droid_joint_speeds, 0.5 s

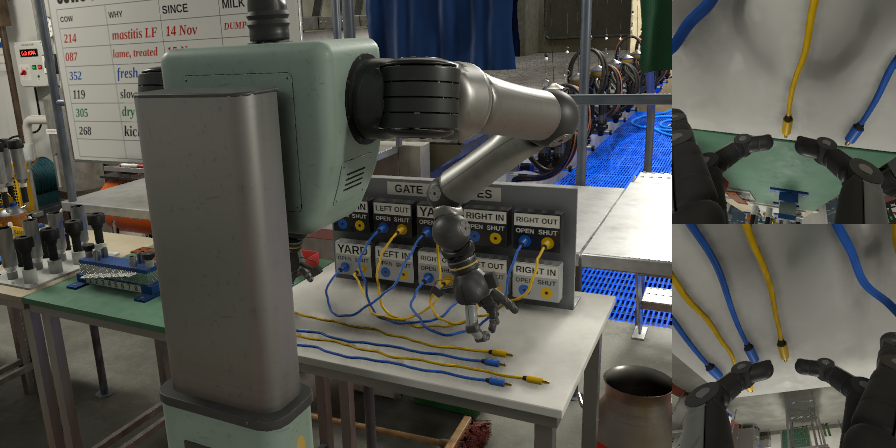R joints 81 22 -123 97 -74 -19 172, 444 -218 43, 3 -34 -94, 100 -4 4, 21, tips 0 -20 129, 23 101 130, 0 19 130, -23 102 129. L joints 78 39 -118 96 -71 -29 149, 478 334 43, 10 35 -93, -100 4 -9, 21, tips 0 20 129, 23 -103 129, 0 -19 131, -23 -101 131. Torso joints 834. Base. Camera -842 -633 668, 83 49 -27, 50 -87 -6

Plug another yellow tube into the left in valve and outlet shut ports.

[-0.01, -0.04, -0.01, -0.06, -0.02, -0.03, 0.00, 0.83, 0.000, 0.000, 0.000, 0.000, 0.002, -0.002, 0.000, 0.000, 0.000, 0.000, 0.000, 0.000, 0.00, 0.00, 0.00, 0.00, 0.00, 0.00, 0.00, 0.83, 0.000, 0.000, 0.000, 0.000, 0.000, 0.000, 0.000, 0.000, 0.000, 0.000, 0.000, 0.000, 0.000, 0.000, 0.000, 0.000]
